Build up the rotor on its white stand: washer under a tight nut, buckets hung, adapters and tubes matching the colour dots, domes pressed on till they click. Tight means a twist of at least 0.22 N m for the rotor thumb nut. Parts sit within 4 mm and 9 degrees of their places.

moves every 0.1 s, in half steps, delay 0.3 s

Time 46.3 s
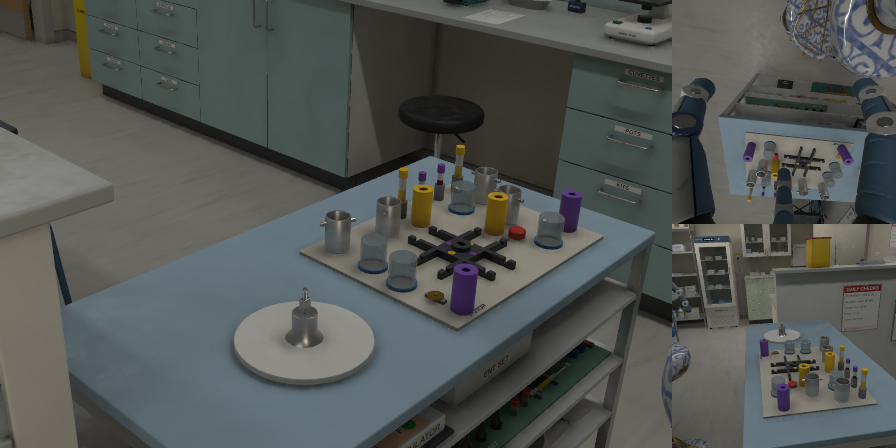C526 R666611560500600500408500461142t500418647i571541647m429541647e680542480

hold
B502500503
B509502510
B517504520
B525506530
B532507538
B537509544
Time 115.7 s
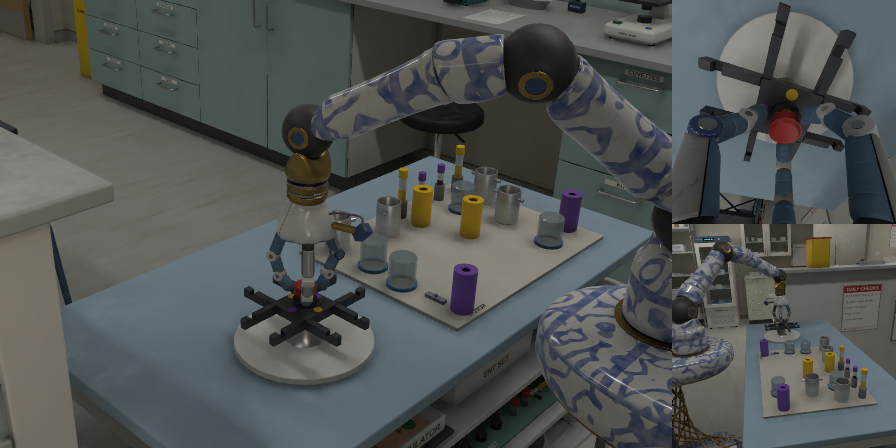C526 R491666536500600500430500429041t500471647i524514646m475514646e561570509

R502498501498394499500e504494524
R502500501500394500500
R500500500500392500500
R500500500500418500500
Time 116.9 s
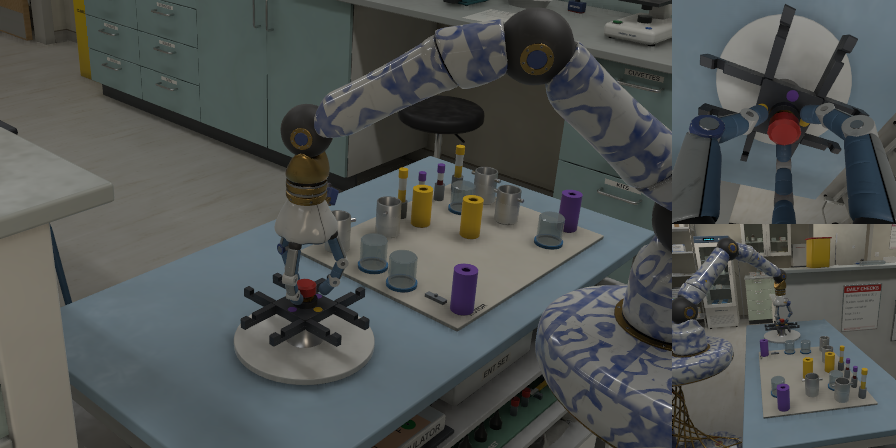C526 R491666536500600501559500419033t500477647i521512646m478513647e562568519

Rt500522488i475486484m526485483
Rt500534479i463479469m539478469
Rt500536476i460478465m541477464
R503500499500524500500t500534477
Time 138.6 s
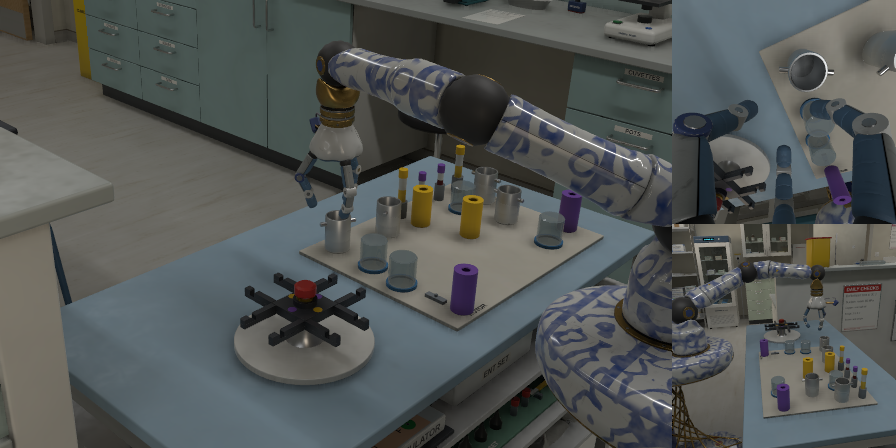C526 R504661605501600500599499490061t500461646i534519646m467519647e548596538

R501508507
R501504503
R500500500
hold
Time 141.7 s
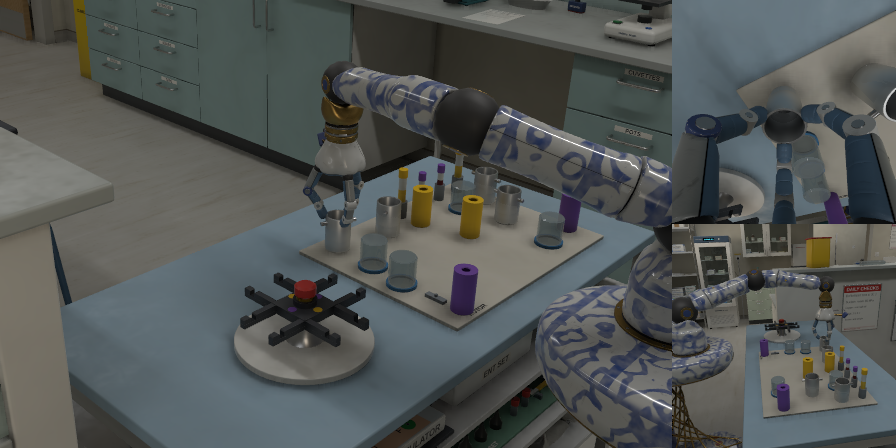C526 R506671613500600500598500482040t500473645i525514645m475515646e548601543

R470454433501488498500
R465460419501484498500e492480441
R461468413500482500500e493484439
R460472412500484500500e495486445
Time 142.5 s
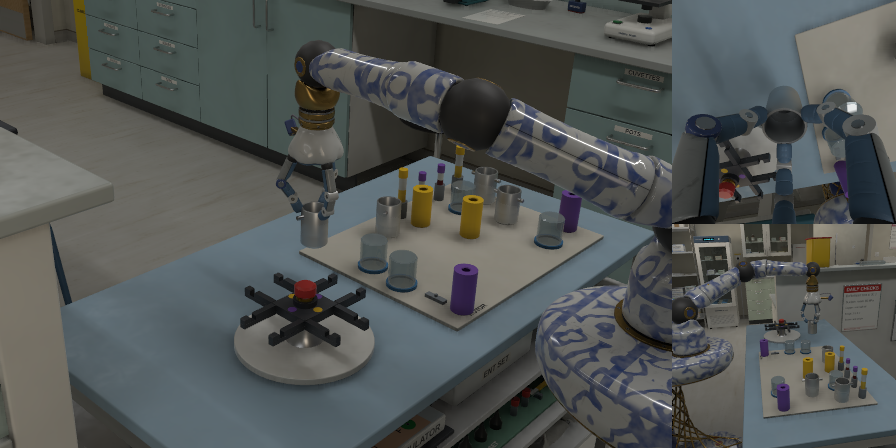C526 R492656585500600500600500501040t500473645i525514645m475515646e547592523

R459486410500482500500
R460488412498484499500
R465492424498486499500e495514473
R474498439500488500500e493514477
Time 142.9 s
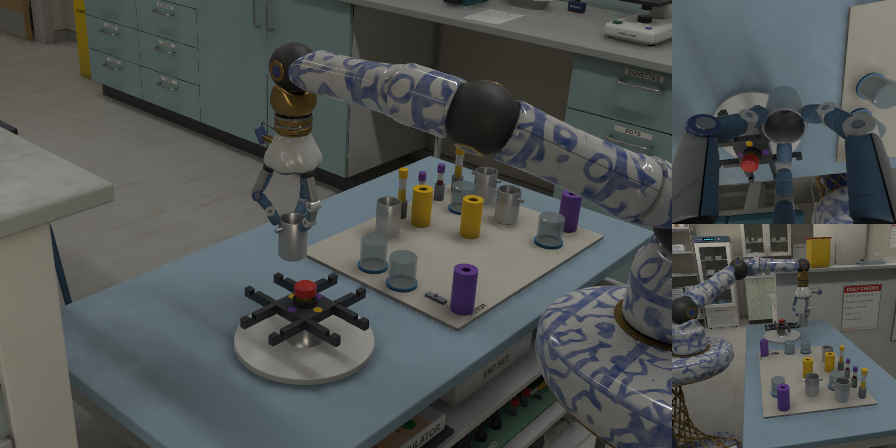C526 R483652565500600501599500515040t500473645i525514645m475515646e547591514

R480502457500492500500
R490504475498496499500
hold
R499500497
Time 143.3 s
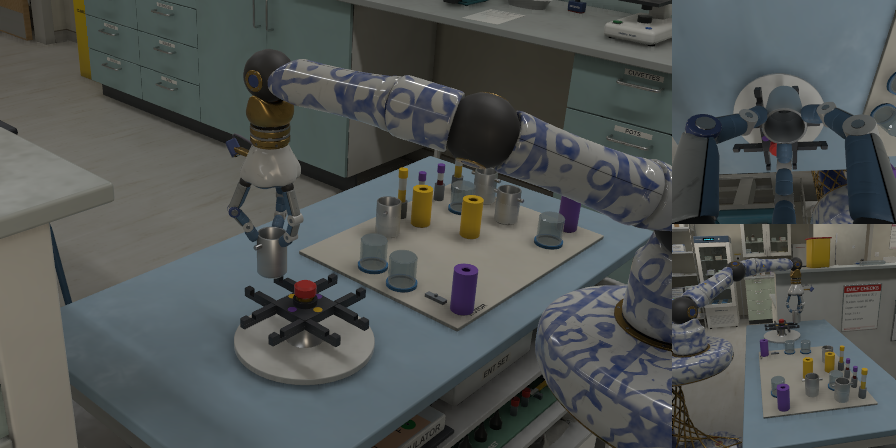C526 R476652551501600501597499524040t500473645i525514645m475515646e546593509

hold
hold
R502506501499498502500
R502516501
R502528501
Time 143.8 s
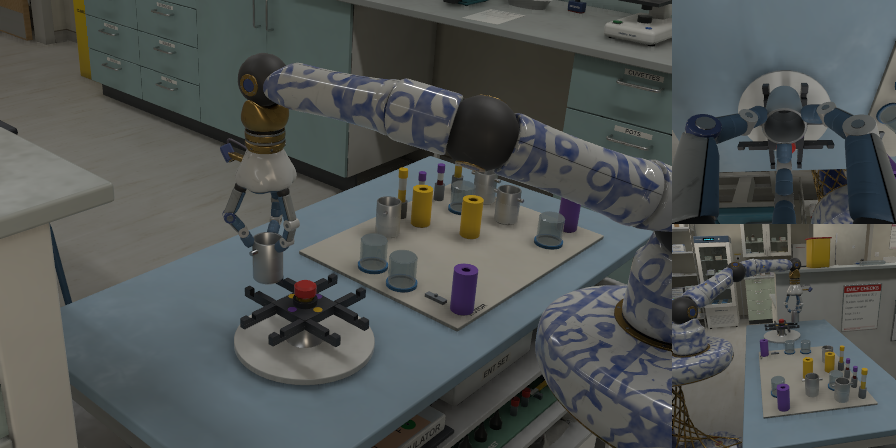C526 R476652550501600500597499524040t500473645i525514645m475515646e546594509

R501536503t500531483i460479470
R502540501
R500540500
R500542500
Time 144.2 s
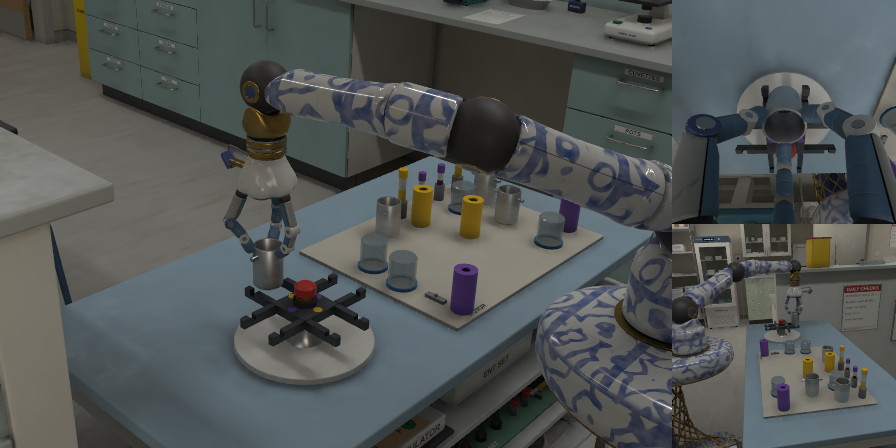C526 R476657550501600500597499525040t500473645i525514645m475515646e546595508

R500540500
R500528500
R500516500
hold
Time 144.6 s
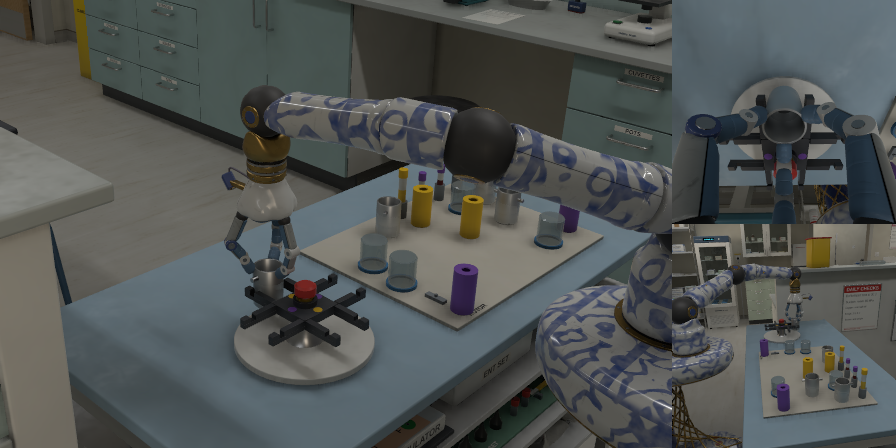C526 R476667550501600500597499525040t500473645i524514645m475515646e545598507

hold
R502500501
hold
hold
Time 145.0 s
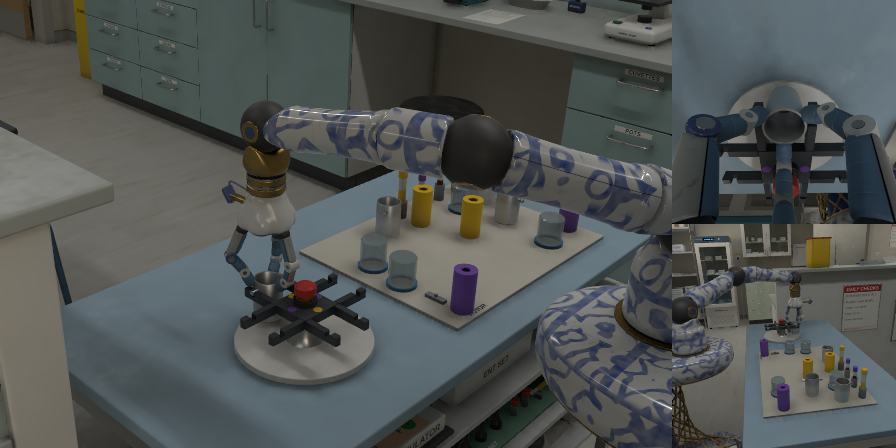C526 R476670550501600500597499525040t500473645i524514645m475514646e544599506

R500500500t500524488i468483480m533481479
Rt500508497i488494495m512493495
Rt500499500i500500501m500500501
Rt500499500i501500500m499500500
Rt500499500i501501500m499500500
Rt500498500i502501500m499501499
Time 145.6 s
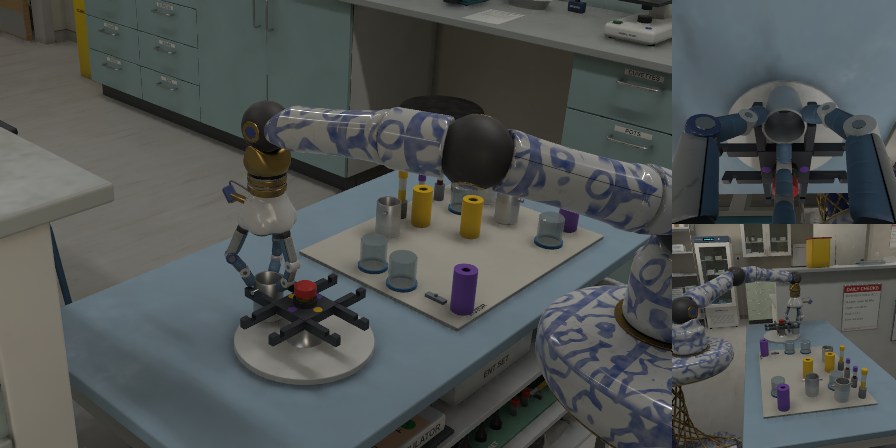C526 R476670550500600500597500525043t500472645i525515646m474515646e544599506

Rt500496500i504502500m498502499
Rt500496500i505503500
hold
Rt500498500i505503501
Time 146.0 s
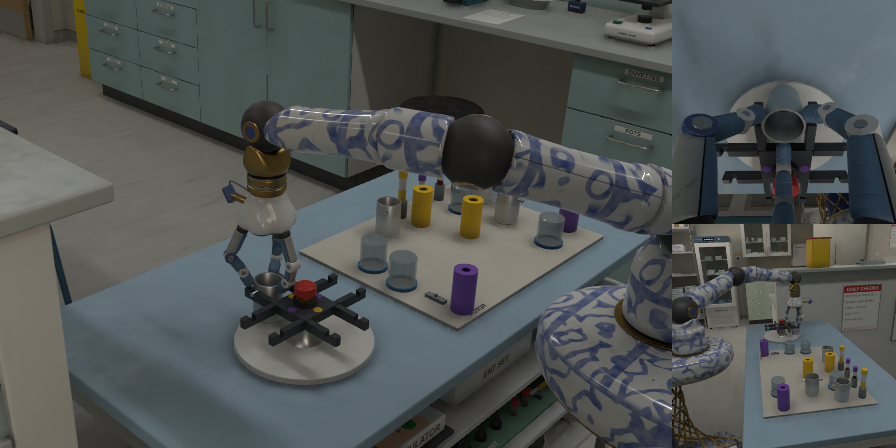C526 R476670550501600500597500525047t500469645i526515645m471516646e544599506

Rt500499500
Rt500501500i503502501
R500500500498500499500
hold
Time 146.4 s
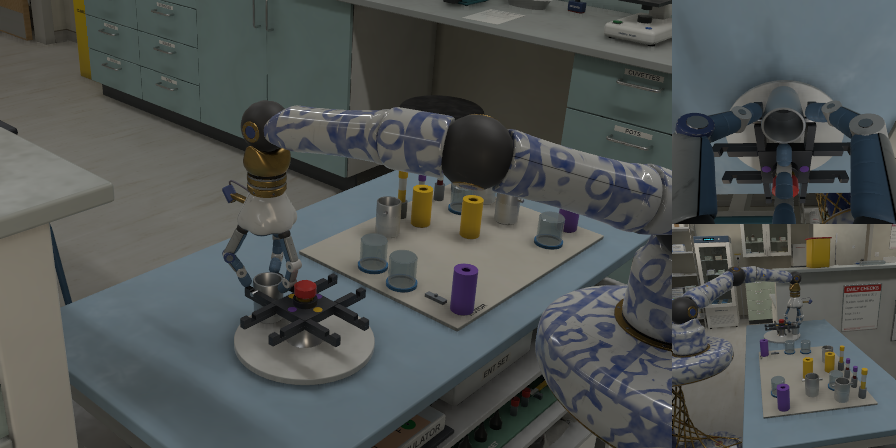C526 R476670550501600500597499525053t500466645i529517645m470518646e544599506

Rt500501500
hold
hold
R503490504
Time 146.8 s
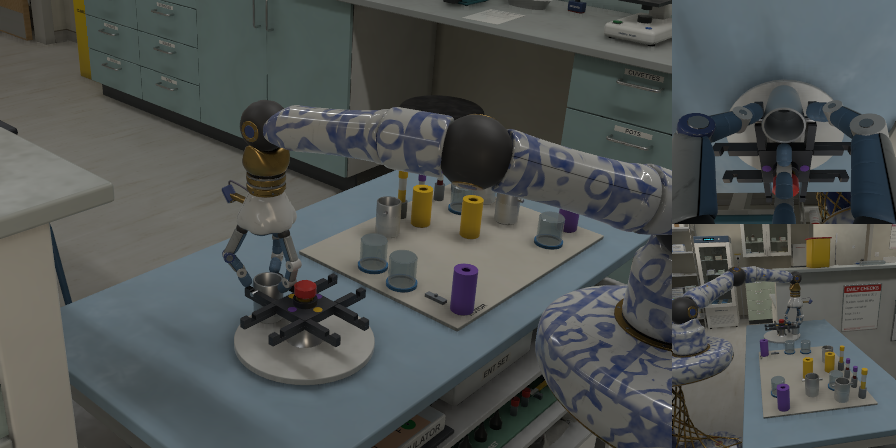C526 R476670550501600499597499525052t500468645i530517645m470518646e544599507

R508478511500502500500t500497500i504503501m498501500
R521466530500506500500t500496501i503501501m497501501
R533462551500510500500t500495501i501501500e508476511
R546470571500514500500e507478514
R553480580500516500500t500498501m499501500e508478521
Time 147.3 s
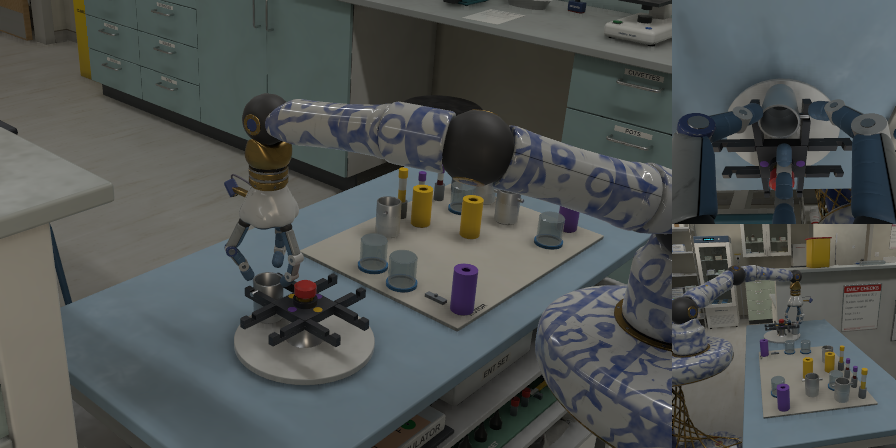C526 R478665553501600499597499523057t500465645i533519646m469518646e545596507

R555488584500516500500e507482528
R556492586502516501500e503488530
R556496586503516499500
R557500585501518498500
